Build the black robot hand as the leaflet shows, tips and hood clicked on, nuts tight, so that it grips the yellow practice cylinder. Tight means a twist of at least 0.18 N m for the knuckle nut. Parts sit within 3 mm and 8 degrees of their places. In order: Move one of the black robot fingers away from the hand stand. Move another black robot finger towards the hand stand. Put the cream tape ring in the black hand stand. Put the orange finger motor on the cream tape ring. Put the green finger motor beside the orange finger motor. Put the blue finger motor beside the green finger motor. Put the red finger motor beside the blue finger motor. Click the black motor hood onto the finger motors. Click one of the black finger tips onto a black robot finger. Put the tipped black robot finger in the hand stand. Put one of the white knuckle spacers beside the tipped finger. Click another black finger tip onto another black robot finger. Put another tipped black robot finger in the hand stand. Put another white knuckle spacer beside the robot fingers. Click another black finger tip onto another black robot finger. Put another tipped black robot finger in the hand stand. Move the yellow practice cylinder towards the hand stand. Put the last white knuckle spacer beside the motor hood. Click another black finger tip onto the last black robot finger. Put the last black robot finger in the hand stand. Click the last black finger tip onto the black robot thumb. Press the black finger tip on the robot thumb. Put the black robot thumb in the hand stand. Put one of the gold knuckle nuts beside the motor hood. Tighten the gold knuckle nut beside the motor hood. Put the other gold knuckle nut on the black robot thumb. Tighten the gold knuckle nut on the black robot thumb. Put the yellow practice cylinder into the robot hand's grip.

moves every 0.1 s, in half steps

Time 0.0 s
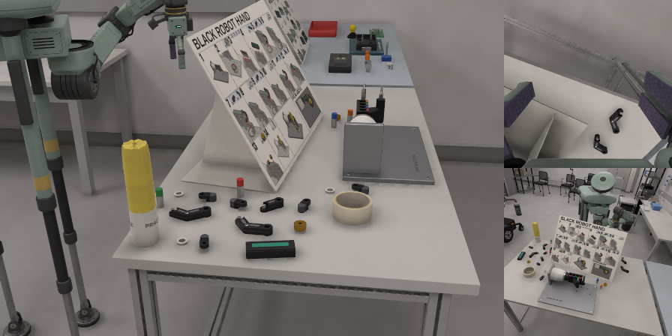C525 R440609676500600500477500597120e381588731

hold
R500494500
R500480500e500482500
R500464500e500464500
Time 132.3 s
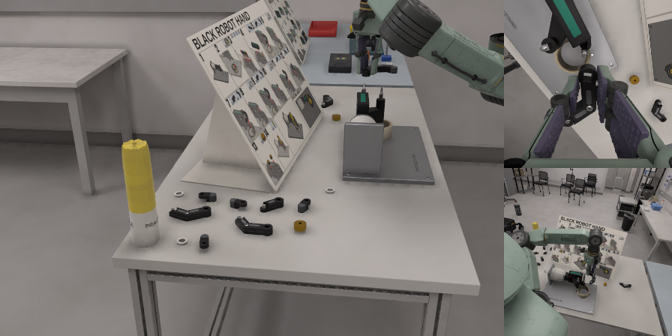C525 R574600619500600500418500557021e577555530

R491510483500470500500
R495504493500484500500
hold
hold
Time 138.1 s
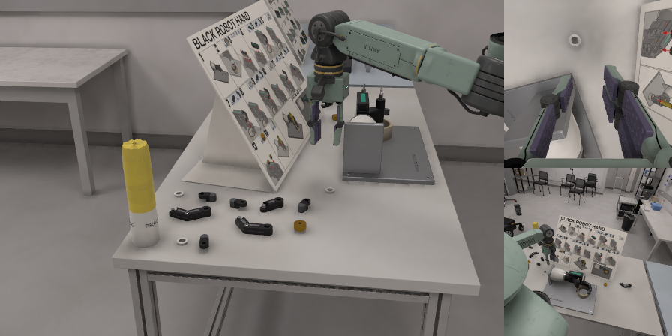C525 R539623547500600501409500542038e607575488

R514550448
R507532467
R501514487498500499500
hold
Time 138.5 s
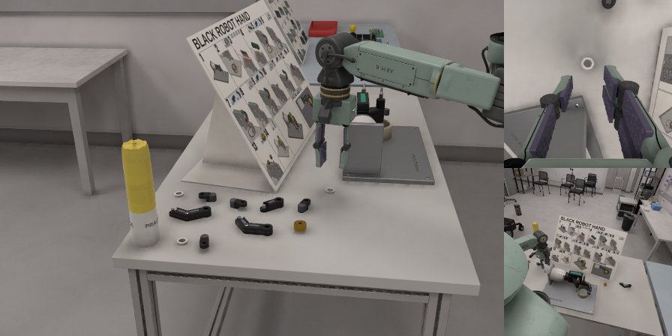C525 R541631539500600500409500541038e613579485

hold
hold
R502508501
R502520501
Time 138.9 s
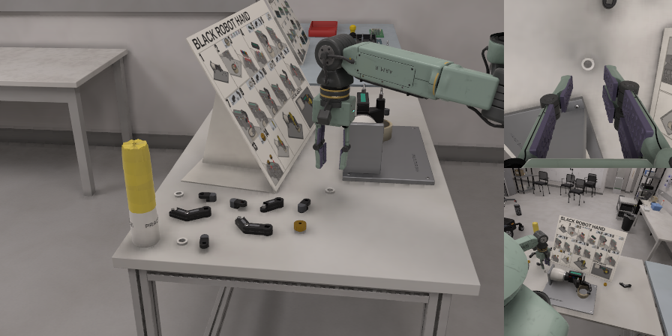C525 R541631539500600500409500541038e613579485

R500536500
R500548500
R502552501
R502548501
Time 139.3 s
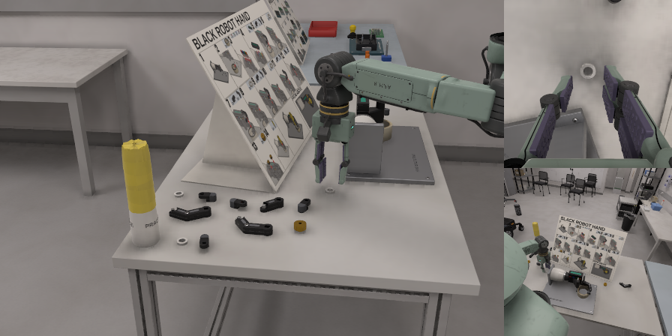C525 R541642539500600500409500541038e612583484

R500536500
R498522499
R500510500
hold
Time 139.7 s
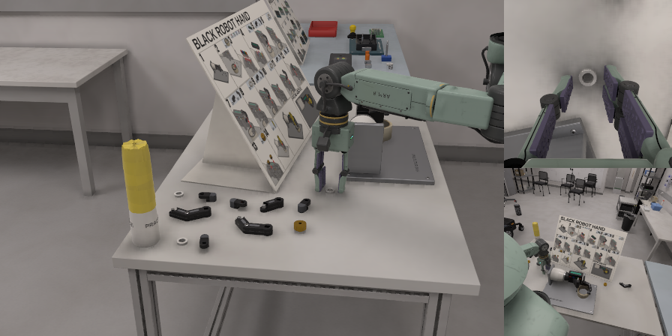C525 R541646539500600500409500541038e612586483

hold
R500500500500500500462
hold
hold
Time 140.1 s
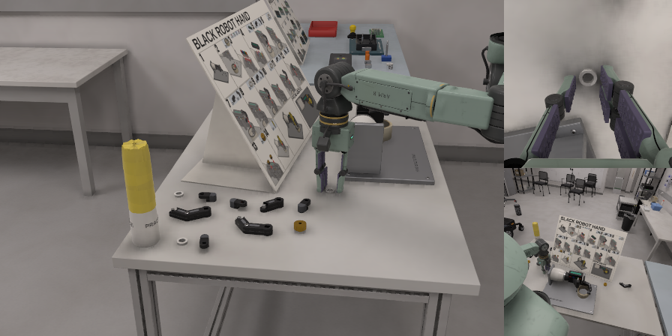C525 R541646539500600500409500541026e612586483

hold
hold
hold
hold
hold
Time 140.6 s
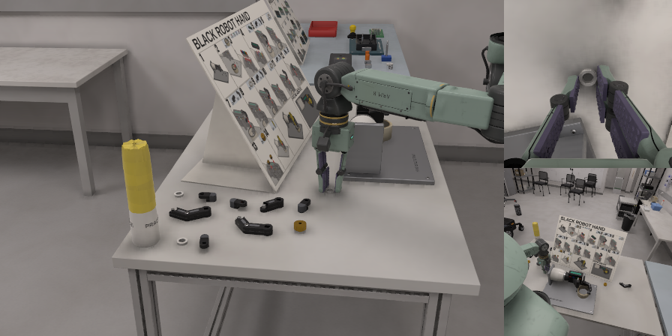C525 R541646539500600500409500541021e612586483

R500490500
R500478500
R501460503
R503440506
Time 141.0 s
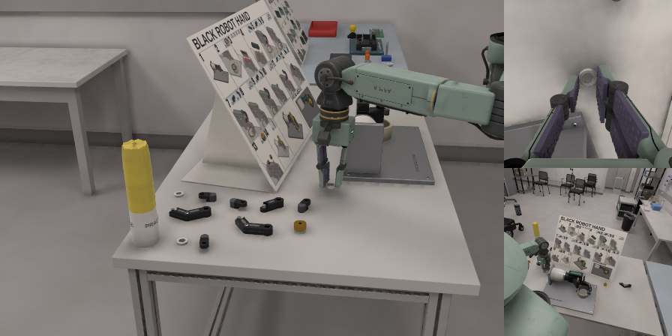C525 R541641540500600500409500541021e612583484

R509420517
R512404528500502500500
R515396541500506500500
R519390550501506498500e484450523
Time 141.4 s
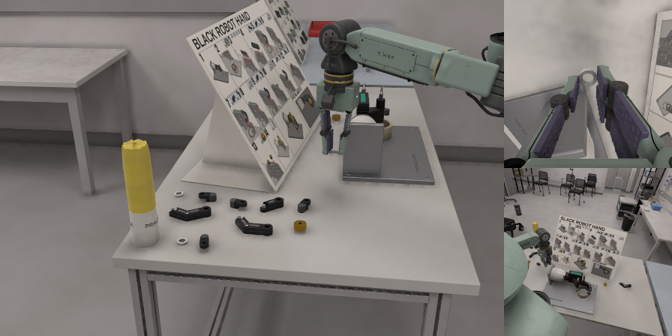C525 R544621545499600500410499543021e612573487

R522392554501506498500
R524398558501506498500
R528416572500506500500
R534442585498506499500e464470535
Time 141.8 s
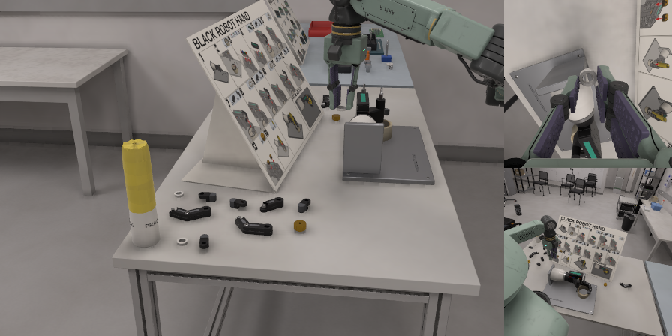C525 R549600558499600500411499546021e608561493

R541474597499506497500e448492537
R543498606501506498500e444498541
R545510614503506499500e435504548
R547514615503506499500e428508557
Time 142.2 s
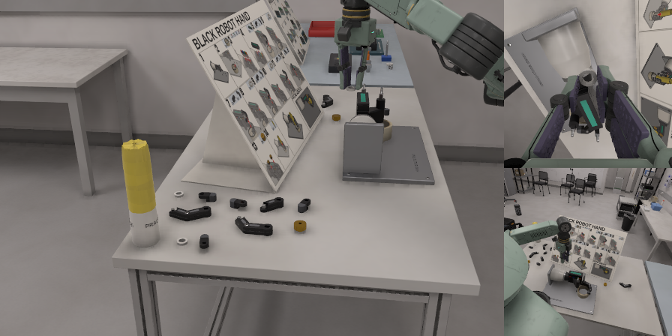C525 R558597581500600500414500550021e596560502

R548516618501506498500e433496568
R548516618500506500500e444480576
R542514603502506501500
R536512586503506499500
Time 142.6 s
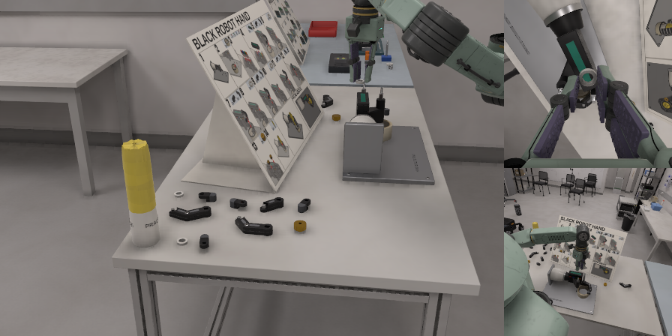C525 R568601606500600499416500554021e583556518

R525508561
R515504539e477506533
R506502517e482516515
R501502505
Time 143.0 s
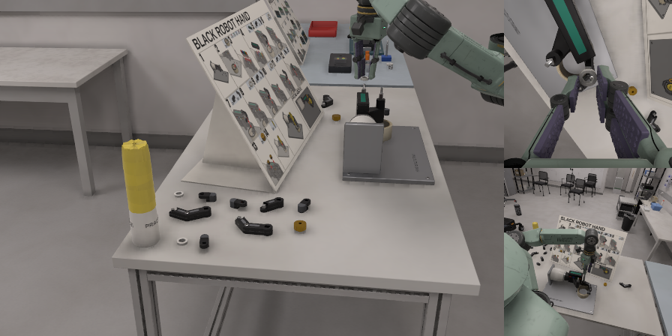C525 R572602615500600500417500556021e578556526

hold
hold
R500504500500502500500
R500510500500504500500
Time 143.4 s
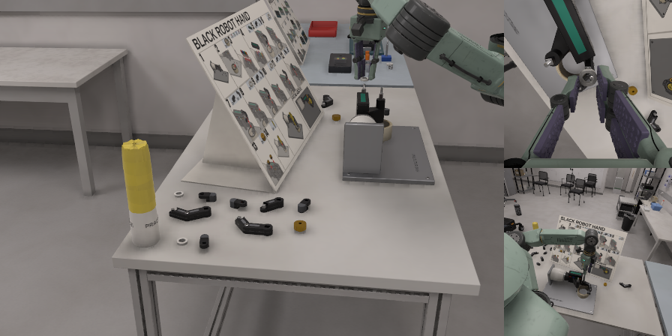C525 R572602615500600500417500556021e578556526

R500518500500504500500
R500526500499504502500
R500530500
R500528500500502500500
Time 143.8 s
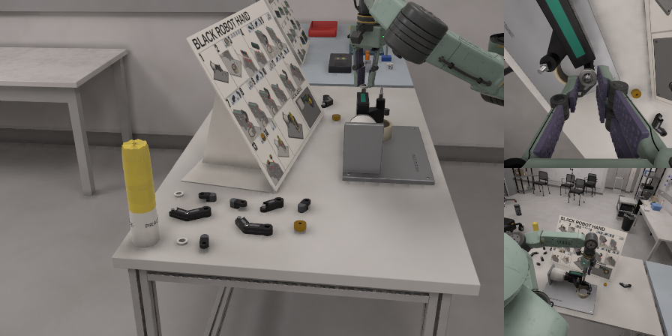C525 R572607615499600500419500558021e577558526

R500518500
R500510500
hold
R500502500
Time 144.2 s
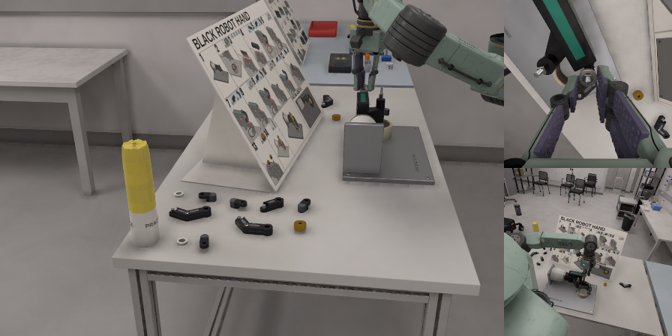C525 R572610615500600500419500559021e577559526

hold
hold
R500510500
R500522500
R500538500
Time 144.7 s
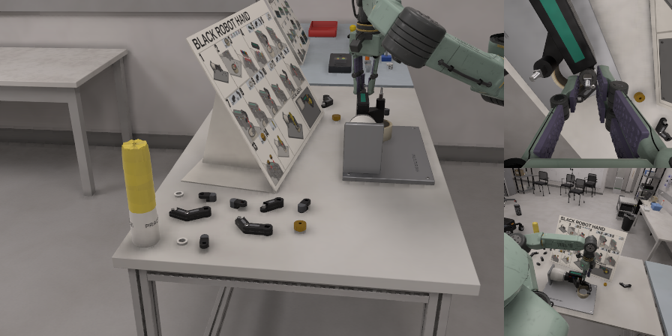C525 R572613615500600500419500558021e577560525

R500550500
R500552500e489526496
R500546500
R500532500
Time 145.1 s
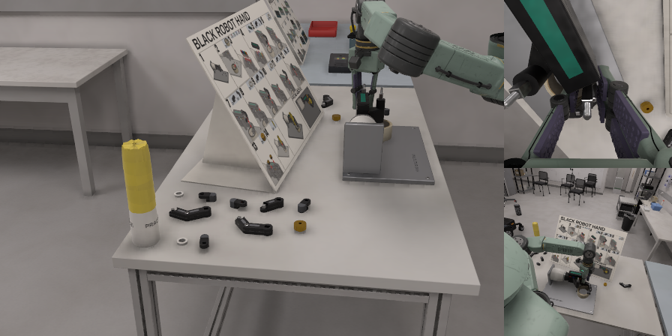C525 R572624615500600500419500559021e574565525

R500516500
R500506500
hold
hold
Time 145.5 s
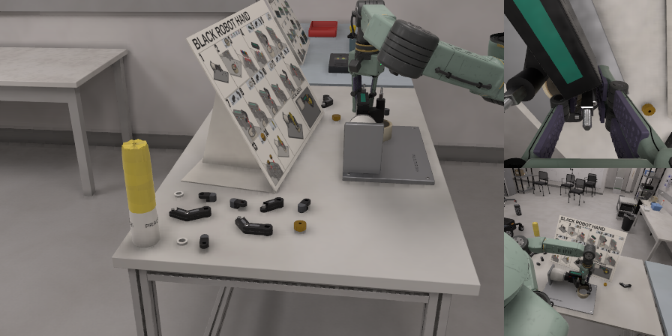C525 R572625615500600500419500559021e574566525

R500500500500500500515
R500500500500500500506
hold
hold
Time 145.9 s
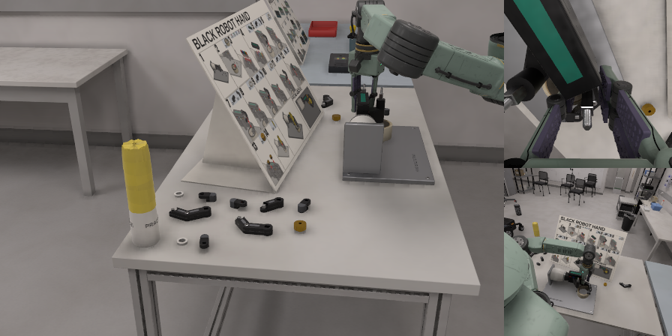C525 R572625615500600500419500559028e574566525

hold
R501500503
hold
R501500503
hold
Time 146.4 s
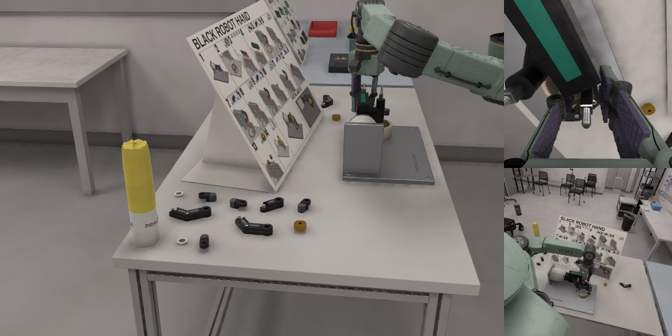C525 R572625616500600500419500559028e574565525

hold
hold
R500490500
R500478500
R500460500
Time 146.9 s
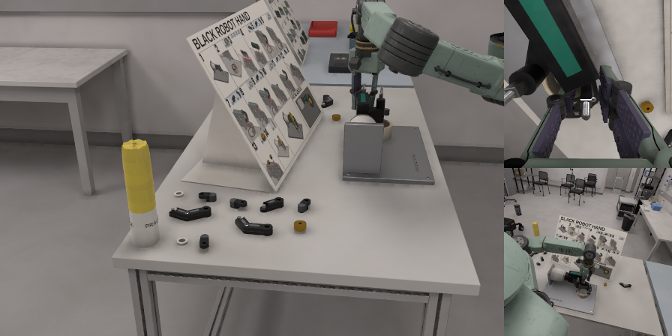C525 R572623616500600500419500559028e574564526

R501444498
R501430498
R499420497500502500500
R492428491500510500500e507486500
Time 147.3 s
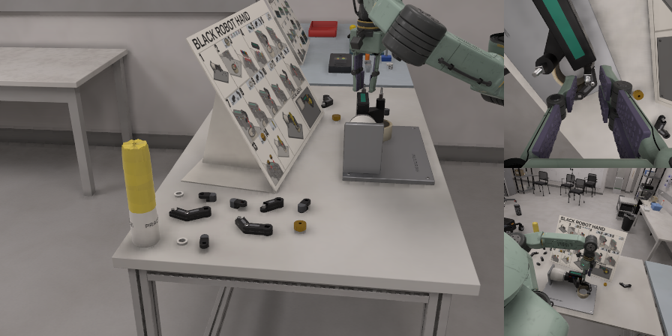C525 R572608615499600500419499559028e577558526

R481444480500522500511
R467470460500542500500
R453492441498560499500
R440514424498576499500e511548449
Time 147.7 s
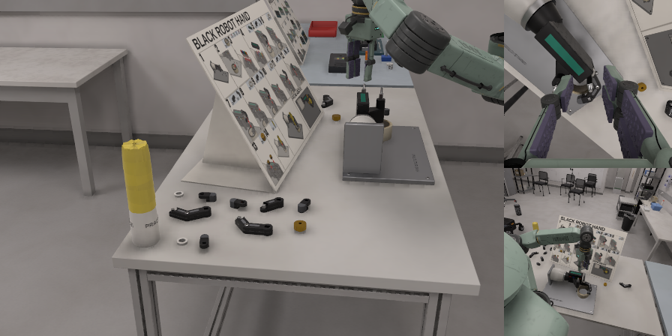C525 R566601607500600500440499580039e578563521

R432528414500588500500e529534438
R427532410499592502500e539522437
R427532410499592502500e541512445
R428534408499594502500e541506452
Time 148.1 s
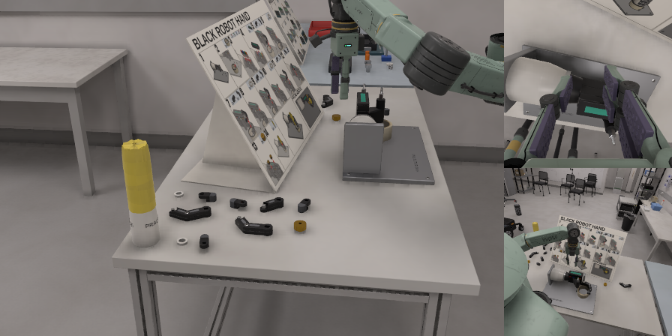C525 R553606591500600501493499600039e585569508

R431532407499592502500e540502459
R438530407499592502500e535516460
R448530403499592502500e535516463
R456532396499594502500e541512461
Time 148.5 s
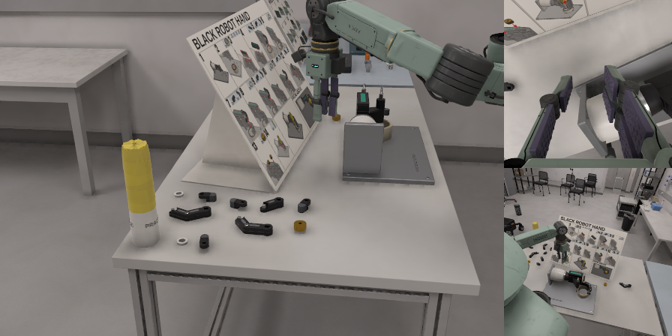C525 R537614567500600501565499576039e593572499

R464530394499592502500e544508463
R467532389499592502500e540526463
R468532391499592502500e537522468
R469532390499592502500e536512474
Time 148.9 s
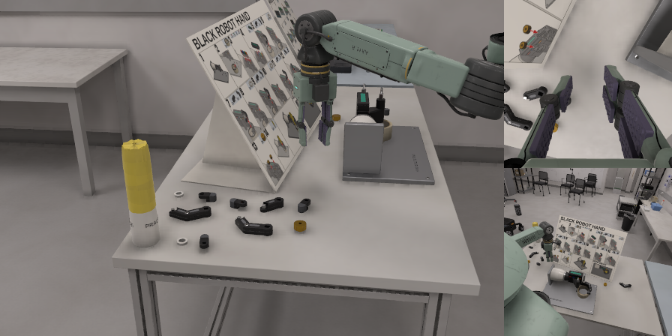C525 R530621544500600501599500516039e602576491

R471528393499590502500e525518480
R474526404499582502500
R477522420499568502500
R483518442497550501500
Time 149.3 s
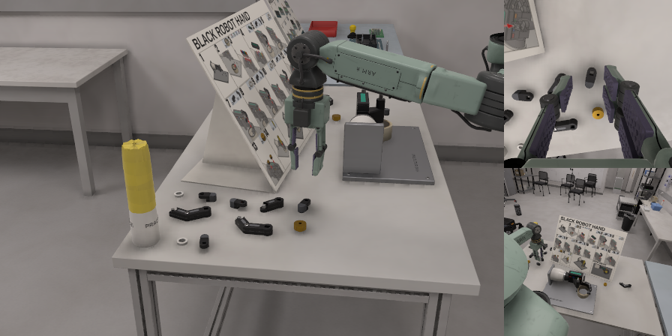C525 R525626525500600501593501463039e607581487

R489510466497532501500
R496504486497516501500
hold
hold
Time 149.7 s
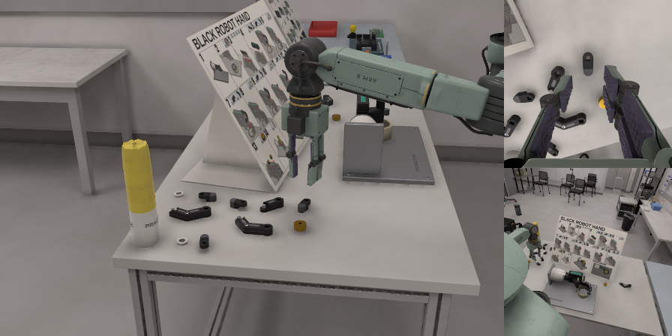C525 R523628518500600500583500444039e607583487

hold
R499510502
R499522502502498501500
R502538501502496501500
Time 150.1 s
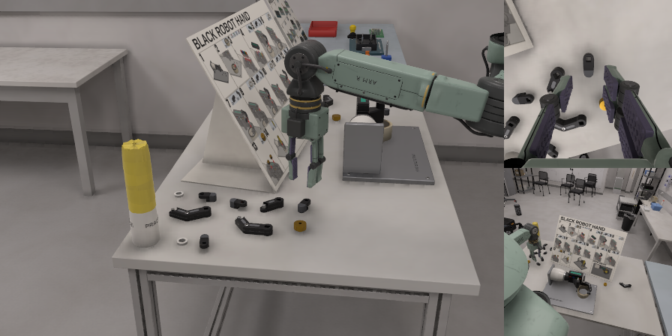C525 R523630518499600500583501445039e607584486

R502550501
R499554502500498500500
R500550500
R500536500
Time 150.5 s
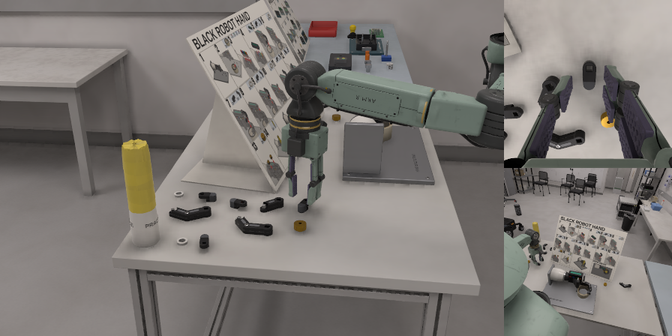C525 R523641518499600500584501446039e607589485

R501524498
R500510500
hold
hold
R500500500500500500462
